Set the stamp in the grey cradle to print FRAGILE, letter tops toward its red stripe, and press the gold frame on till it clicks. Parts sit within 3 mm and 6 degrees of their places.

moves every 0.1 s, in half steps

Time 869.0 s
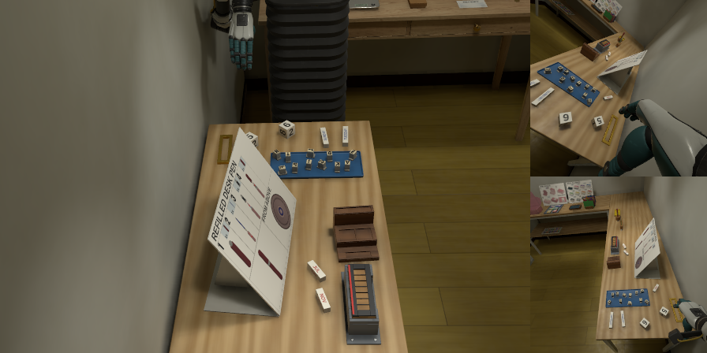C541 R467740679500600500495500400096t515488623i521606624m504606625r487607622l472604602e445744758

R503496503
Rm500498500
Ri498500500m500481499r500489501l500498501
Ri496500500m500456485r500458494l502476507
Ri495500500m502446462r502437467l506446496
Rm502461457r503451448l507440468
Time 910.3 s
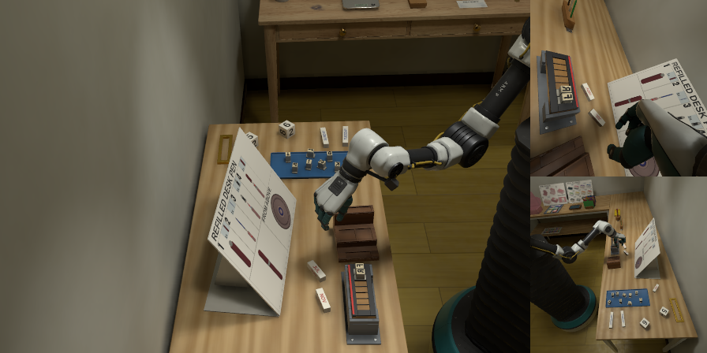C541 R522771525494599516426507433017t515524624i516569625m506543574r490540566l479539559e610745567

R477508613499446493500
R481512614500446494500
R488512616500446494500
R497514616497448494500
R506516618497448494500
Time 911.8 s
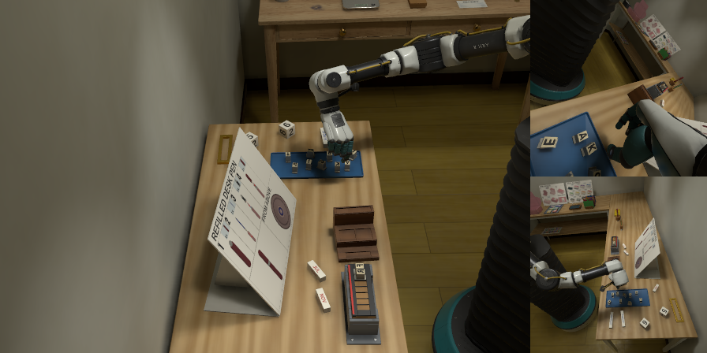C541 R536785608490599497550502414017t515524624i516569625m506543574r490540566l478539559e602717635

R555516585493454501500
R549516569494458503500
R541518555494464503500
R533516541494470503500
R523512525494476503500
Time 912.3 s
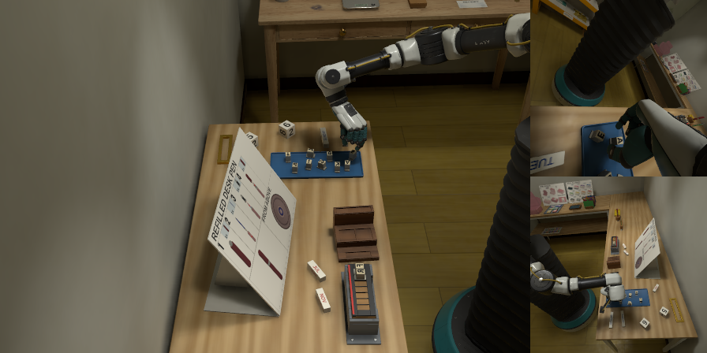C541 R546790625490599488577500436017t515524624i516569625m506543574r490540566l478539559e604715639

R515506513499484501500
R510500505
hold
hold
R503496497
hold
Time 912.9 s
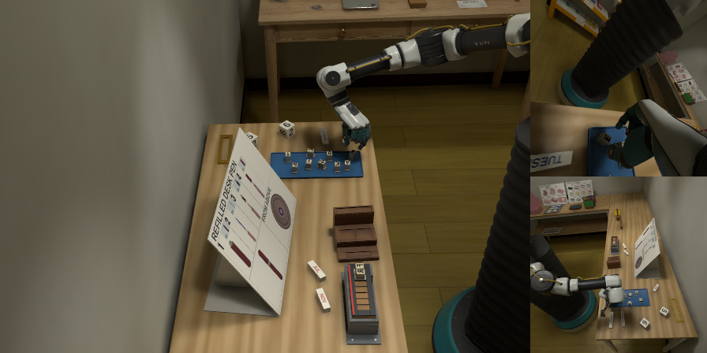C541 R548791627490599486581500441017t515524624i516569625m506543574r490540566l478539559e604715639

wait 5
R504496496
hold
hold
hold
R501504499500500503500
R501514501500498503500
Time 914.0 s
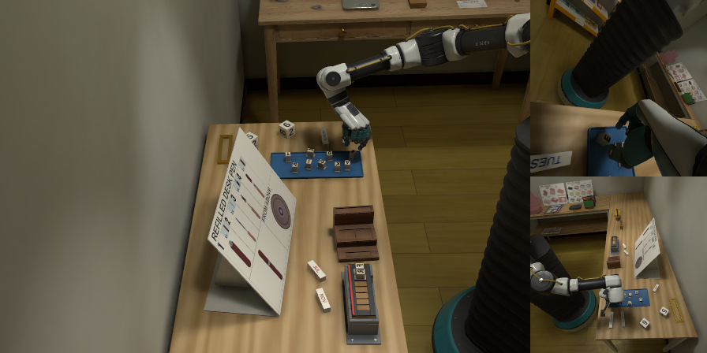C541 R548792627490599486581500441017t515524624i516569625m506543574r490540566l478539559e604715639

R503524500
R503526497
R504522496
R503514497t500505500i499496500
R504506499
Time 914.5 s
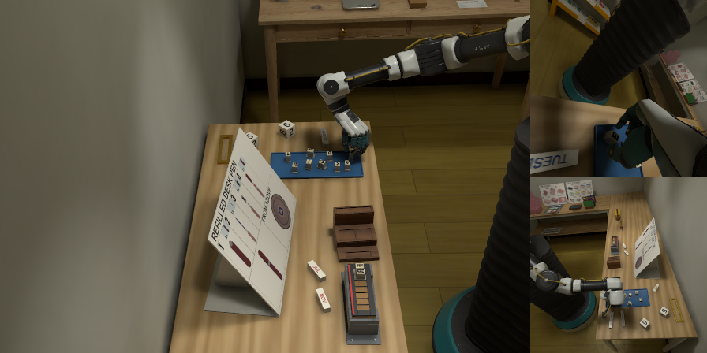C541 R548798627490598486581500442016t515525624i515569625m506543574r490540566l478539559e603721634

R503500497i500496500
Rt500504500i501495500
R504496499
Rt500504500i500496500
Rt500504500i500496500
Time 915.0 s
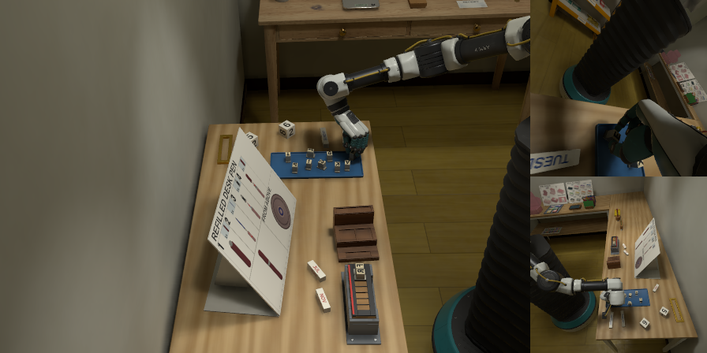C541 R548799627490598486581500442006t515532624i516562625m506543574r490540566l478539559e603721633

Rt500504500i500495500
Rt500502499i500498499
Rt500506498i501494498m500500498r500501499l501501499
R503486497t501510496i502490496m500500497r500500497l501500497
R501472499t501511497m500500497l501500497
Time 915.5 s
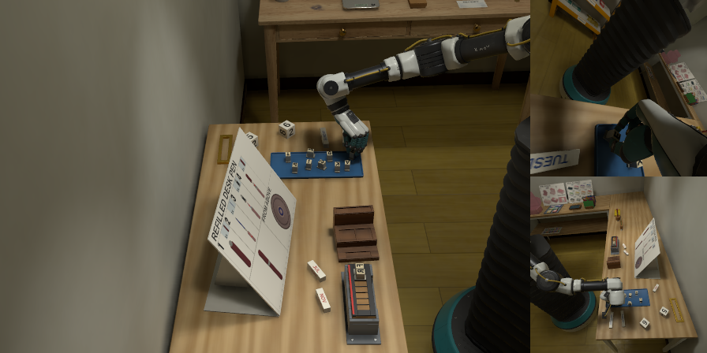C541 R548798627490598486581500442003t515534624i516560625m506544572r490540564l479539557e603721633

R510458496500502497500i501489497m500500497r500500497l501500497
R527452491500506492500i501490497m500500497r500500497
R549458470501512483500m500500497l500500498
R567470443499516476500t501511497m500500497r500500497l500500498
R556480417499522476500
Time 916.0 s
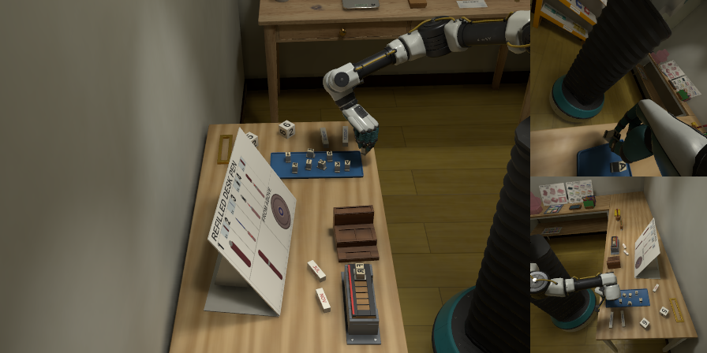C541 R558789620501599487576491435003t515534624i516560625m506544567r490540560l479539554e607710644

R524480397498526483500m500500497r500501497l500501498
R482476393496526493500
R451474398497526500500m500500497l500501498
R429474407498526507500r500501499l500501499
R421476413498524510500
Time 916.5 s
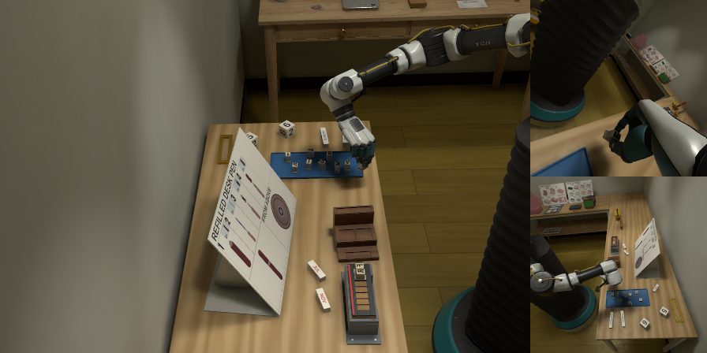C541 R549784595500599485559488420003t515534624i516560625m507544564r490541557l478541551e606716640

R418476416498524510500m500501499r500501499l500501499
R418478416498524510500
R419478414500524511500
R422480414501522513500r499502499
R425478411501520513500
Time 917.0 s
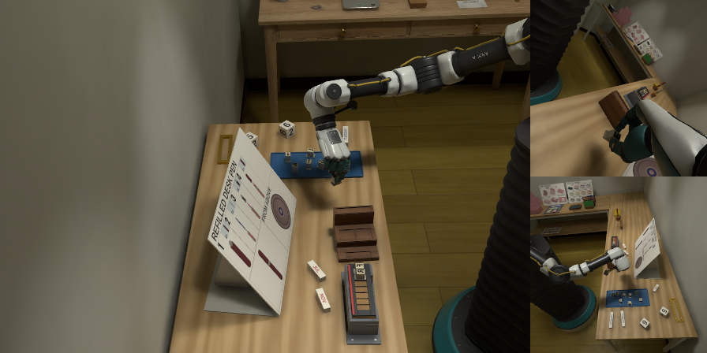C541 R528779574489598486543491410004t515534624i516560625m507545563r490543556l478542551e598727619

R429478407500520511500
R436480400501520510500
R446482397503520509500
R458480388501518507500
R471482385501516507500
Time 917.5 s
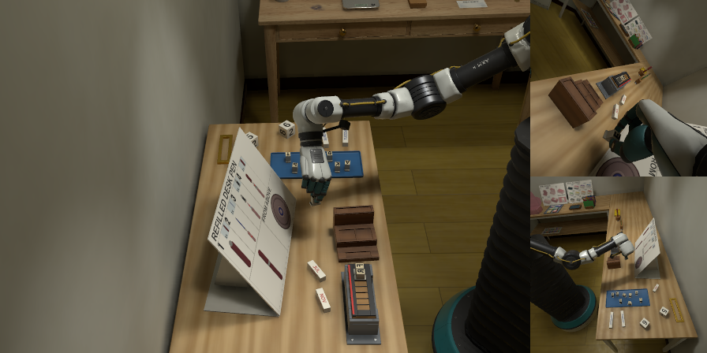C541 R513775548482598488528494404004t515534624i516560625m507545563r489543556l478542551e590728594

R484484384503516506500
R492484384501516504500
R501484381501514504500
R509486381501512504500
R518488382501512501500
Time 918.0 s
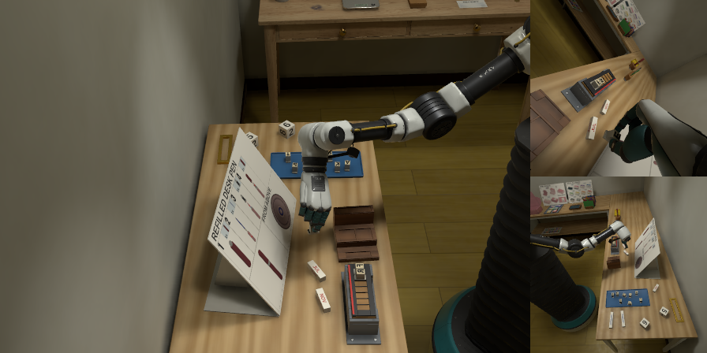C541 R511772518478597492516496401004t515534624i516560625m507545563r489543556l478542551e591727571

R523488382501514501500
R530490383501512501500
R539492387501512501500
R550494390501510499500
R560498397503510497500
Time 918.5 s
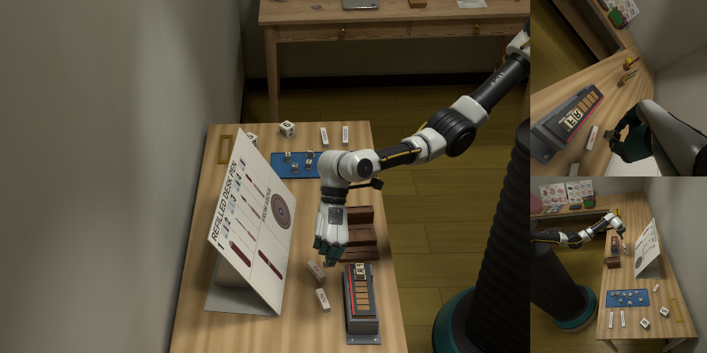C541 R520771490478598496506497400004t515534624i516560625m507545563r489543556l478542551e597725551

R564502407503508497500
R566506418503508497500
R560508432503508497500
R551510446503506497500
R539510460503506497500
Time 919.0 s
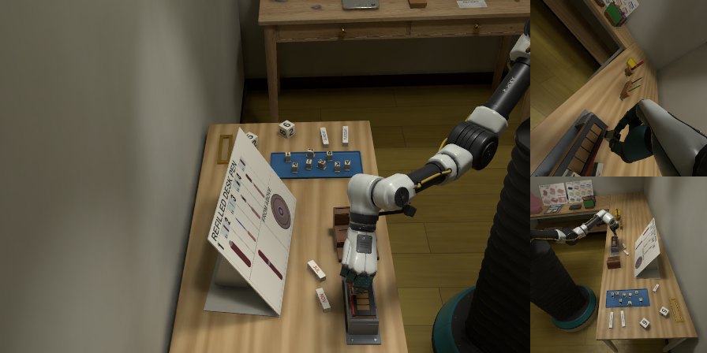C541 R534773472481598500499500400004t515534624i516560625m507545563r489543556l478542551e607727539

R531508471503504497500
R519504482
hold
R504496499
hold
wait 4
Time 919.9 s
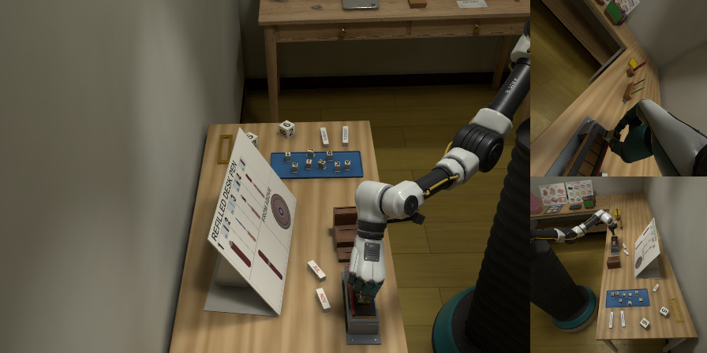C541 R537775469482598501498500400004t515534624i516560625m507545563r489543556l478542551e610726536

R503498503
hold
hold
hold
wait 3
R503500500497502500500
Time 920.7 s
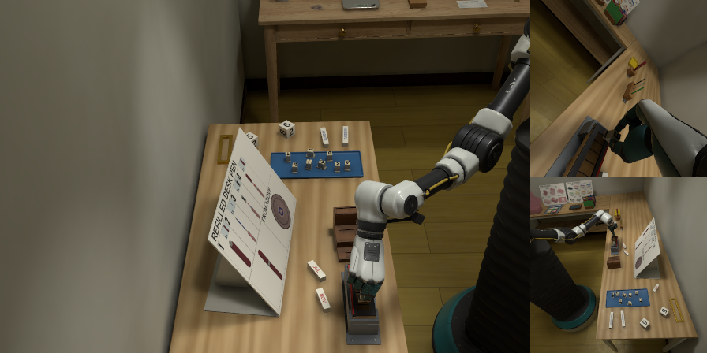C541 R537775469482598501498500400004t515534624i516560625m507545563r489543556l478542551e610727536

R503506500496504501500
R501518501
R503524500
R503524500
R503518500
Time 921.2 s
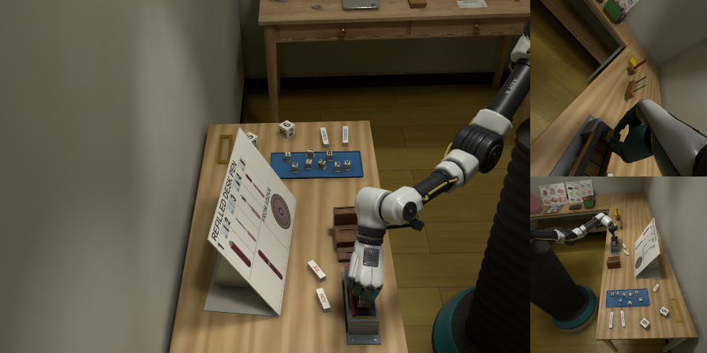C541 R537780469481598499496499400004t515534624i516560625m507545563r489543556l478542551e610728537

R503510500
R503504500
R504502499
R504502499
R504502499
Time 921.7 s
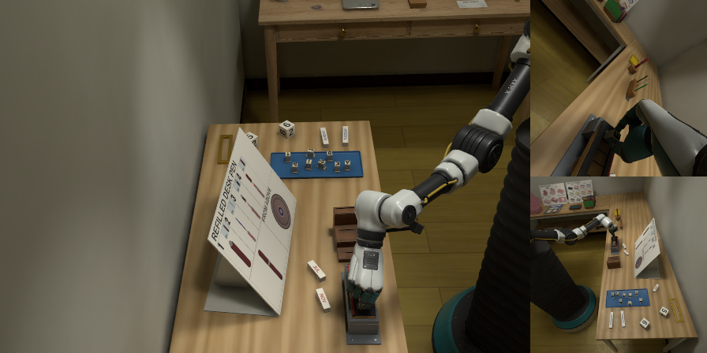C541 R537782469481598499496499400004t515534624i516560625m507545563r489543556l478542551e610728537

R503502500
R503500500
hold
hold
Rt501508498i501492498
Rt500503499i500497499
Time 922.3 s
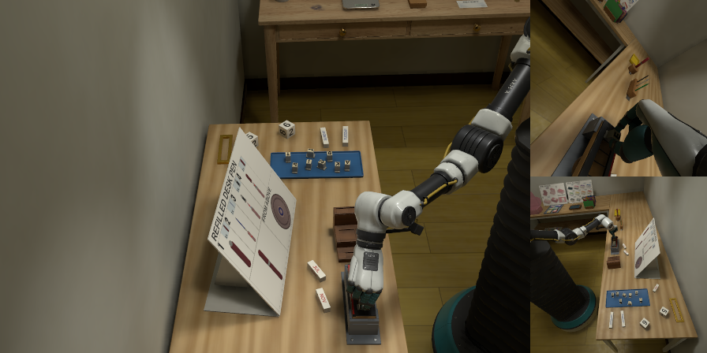C541 R537783469481598499496499400004t515534624i515560625m507545563r489543556l478542551e610728537

Rt500499500i500501500
Rt500497500i500503500
Rt500497500i500503500
hold
Rt500498500m500500502r500499502l500499501
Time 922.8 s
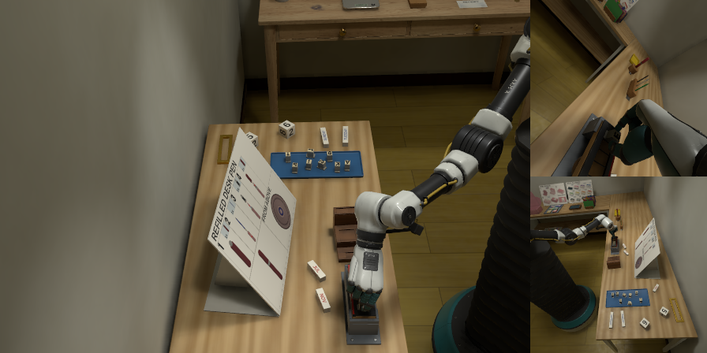C541 R537783469481598499496499400009t515530624i515564626m507545563r489543556l478542551e610728537

Rm500500504r500498506l501498505
R503494500m500499504r500499504l501499504
R503482500i499501500m500499507r501497504l500500504
R500466503m500500505r501498504l500499504
R488458514497500500500l501499504
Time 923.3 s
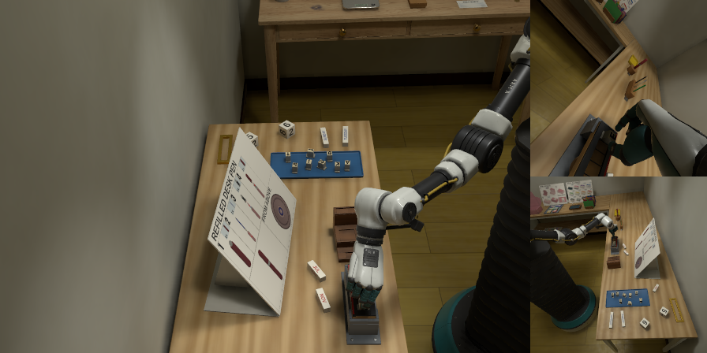C541 R537779469481598499496498400010t515529624i515565626m507544571r491539563l478539557e610728537

R472456529t500494500i500505500m499500502r500500502
R450464552496500498500t500493500i500506500m499500502r500500502
R434470570496500498500l500500501
R428482587496502498500m500500502r499501501
R434486593496502498500
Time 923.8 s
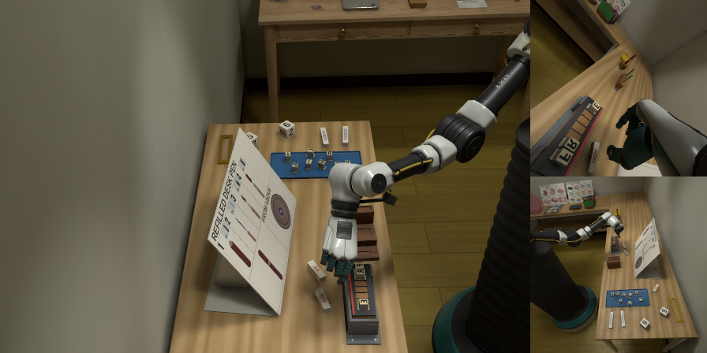C541 R522773485482598496495495400020t515523624i515571626m506544574r490540566l479539560e601726546

R446492600496502496500
R457496606496502496500
R471502610497502494500
R481506614499500493500
R490508614499500493500
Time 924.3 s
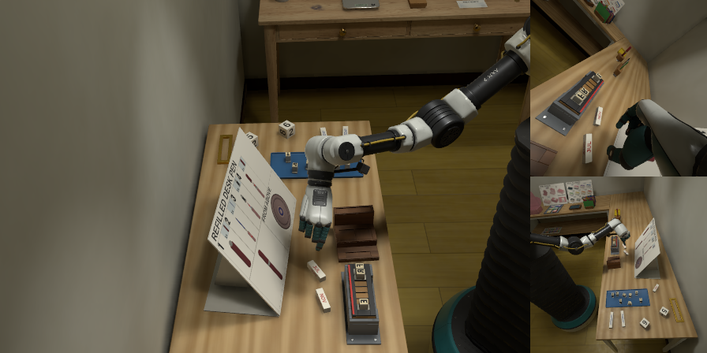C541 R513774512487599493494493400020t515522624i515571626m506544574r490540566l479539560e593727563

R495510614499500490500
R501510615499502490500
R505508616500502492500
R511510614500500492500
R514510614500500492500
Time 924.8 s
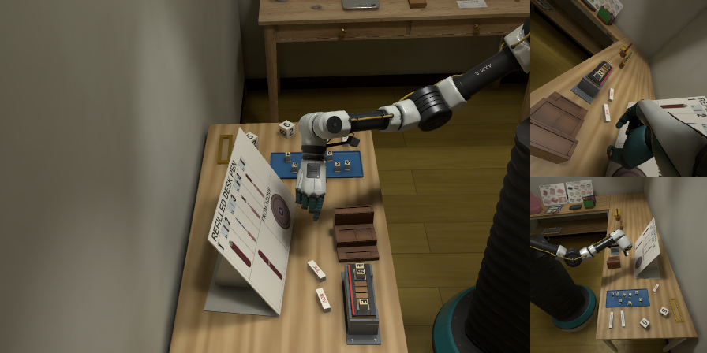C541 R513777541495600493493493401020t515522624i515571626m506544574r490540566l479539560e592731585

R516510614500502492500
R521510612500502492500
R525510614502502490500
R529510613502500490500
R535510610502500490500
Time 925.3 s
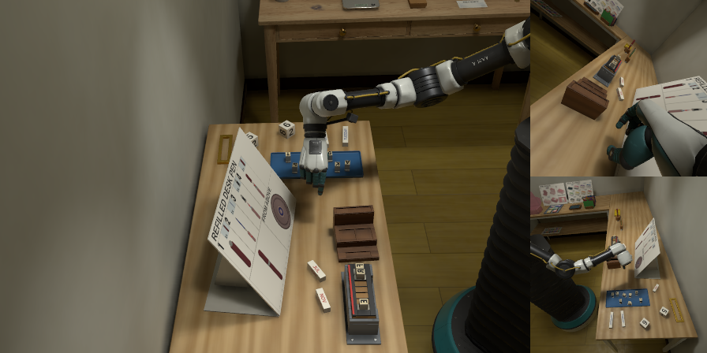C541 R519780570502600494491494401020t515522624i515571626m506544574r490540566l479539560e595729609

R539510609502502490500
R545510606502502490500
R548510603503502489500
R551512601503502489500
R554514598503504489500
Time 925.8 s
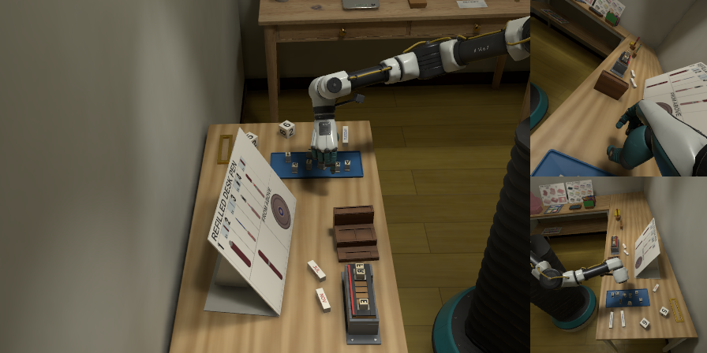C541 R530784597511599496489497401020t515522624i515571626m506544574r490540566l479539560e601721630

R551514586502504490500
R547516571503504492500
R539518556502502493500
R534518542502502496500
R526516530500504497500
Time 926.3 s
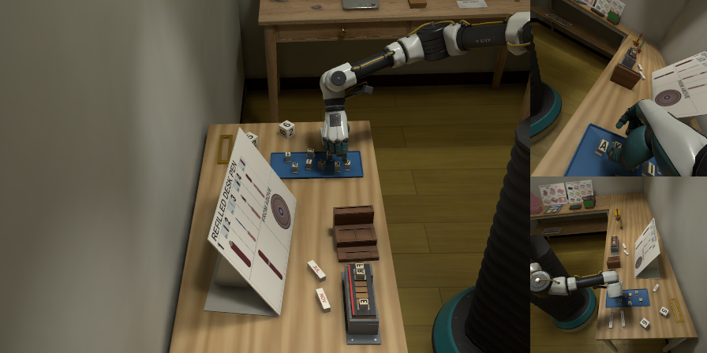C541 R540789612516599497486499401020t515522624i515571626m506544574r490540566l479539560e606712642

R521512519
R511504509
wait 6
R503496497
hold
hold
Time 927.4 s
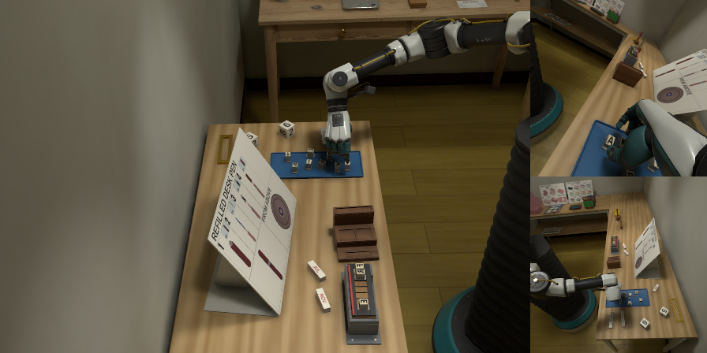C541 R542791614517599497485499401020t515522624i515571626m506544574r490540566l479539560e607711644

R503496497
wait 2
R501506499501502499500
R501516499
R501524499
R501526499
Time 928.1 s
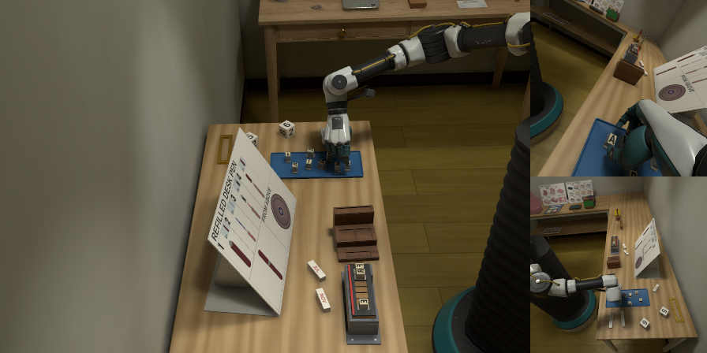C541 R542794614517598497484500401020t515522624i515571626m506544574r490540566l479539560e607715641

R503522497
R503516497t500505500i500494500
hold
R503500500503500500500t500505500i500494500
Rt500504500i500493500
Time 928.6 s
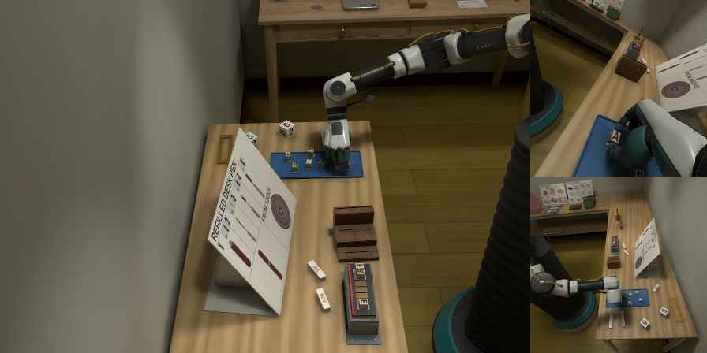C541 R541798614518598497484500401013t515527624i515566626m506544574r490540566l479539560e607719639

Rt500504500i500493500
Rt500504500i501493499
Rt500501500i500496499
Rt500505499i501493498m500500499r500500499l500500499
Rt501510497i502490497m500500497r500500497l501500497
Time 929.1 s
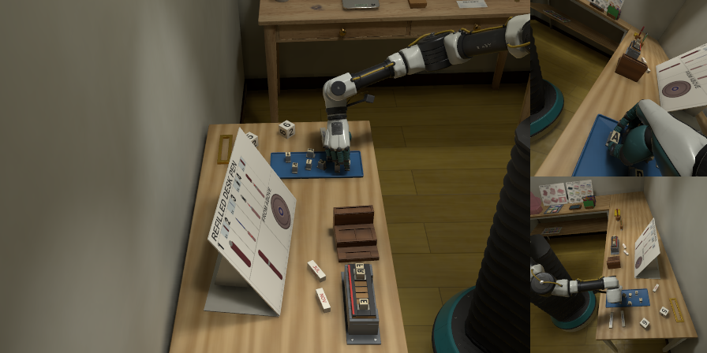C541 R541798614518598498484501401009t515529625i515560626m506544574r490540566l479539560e607719639

Rt501512496i502488496
R503488497t501513496i502487496m500500497r500500497l501501497
R503474497m500500497r500500497
R499458493500504500500t501512497m500500497l500500498
R493446481500508497500m500500497r500500497l500500498
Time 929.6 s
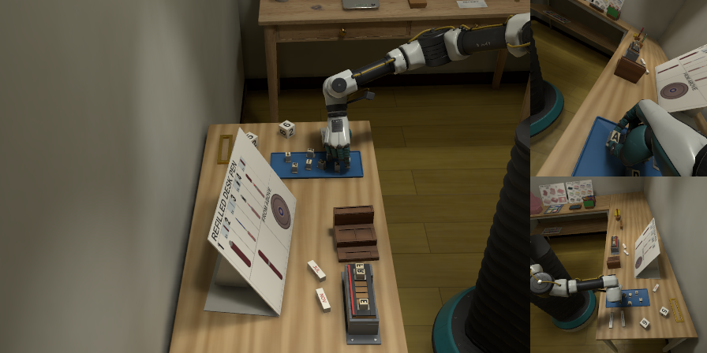C541 R541795614518598498483501401007t515530624i516560626m506544569r490540561l479540555e607715641

R486442459500516492500
R477446429500524489500m500500497r500501497l500501498
R470454407499528490500
R468458396499530493500m500500497l500501498
R469462394499530493500
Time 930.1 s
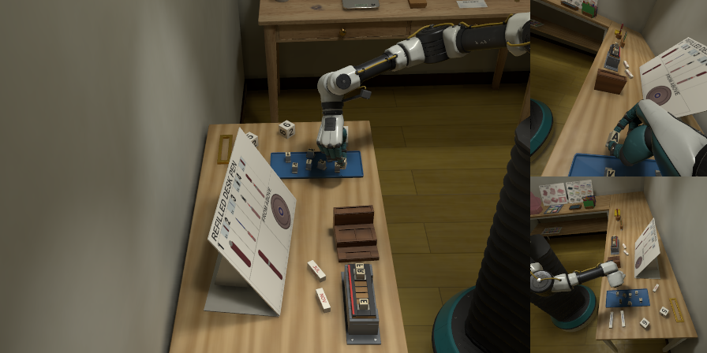C541 R535783596524597493465502407007t515530624i516559626m506545565r490541557l478541552e605715640

R472464394500530494500t502512497m500500497r500501499l500501498
R473464393499530496500
R478464392499530496500
R481464392499530499500i502488496r500502499
R483466392499530499500
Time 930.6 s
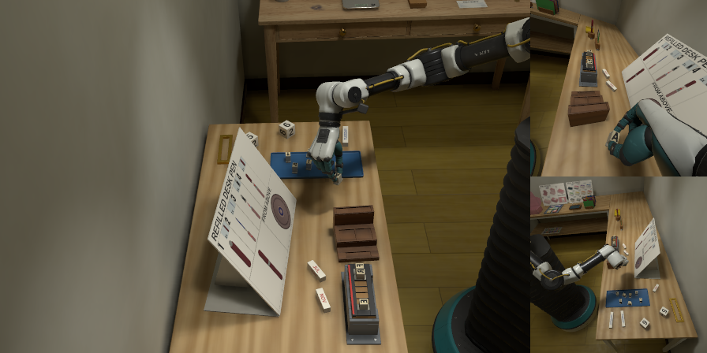C541 R528774569526596486442504419007t515529624i516559626m506545563r490542556l478542551e603727627

R489468389499530499500
R493474388500532497500
R499478388501532499500
R502482388500532500500
R506486387501532501500
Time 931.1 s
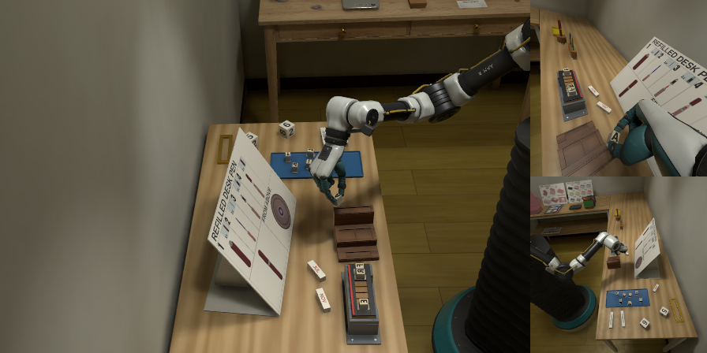C541 R526768541523595479422505438007t515530624i516559626m506545563r490543556l478542550e604741602

R512490387503534500500
R516492386506534500500
R519496386507534502500
R522500389508534503500
R526508390508536503500
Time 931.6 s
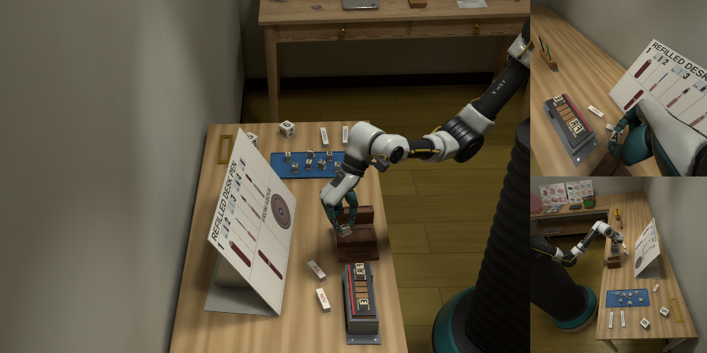C541 R529767512516596476407507463007t515530624i516559626m506545563r490543556l478542550e612747567

R527512398510536505500
R528518410511534506500
R528520427510532507500
R524522444507530507500
R520520460505526509500
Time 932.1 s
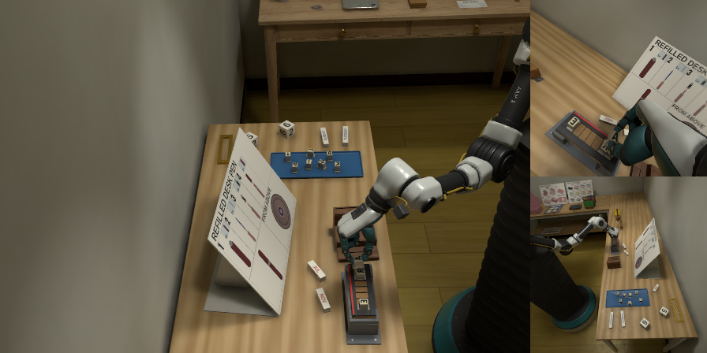C541 R535772491506598480400504492007t515530624i516559626m506545563r490543556l478542550e624743544

R516516471505520509500
R513508482504514504500
R506502492501506501500
R501498499
hold
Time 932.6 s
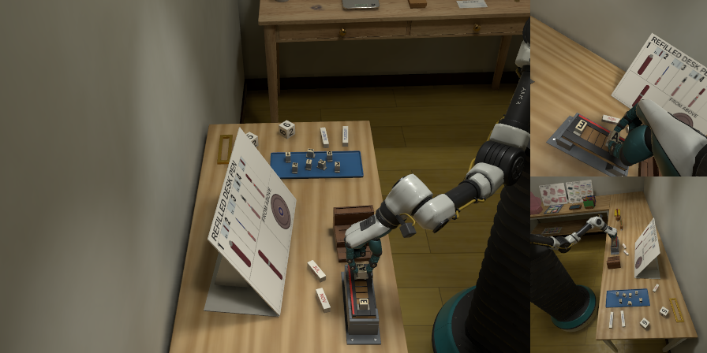C541 R537775487500598482400501503007t515530624i516559626m506545563r490543556l478542550e627742540

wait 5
R503496503
hold
R503496500
hold
hold
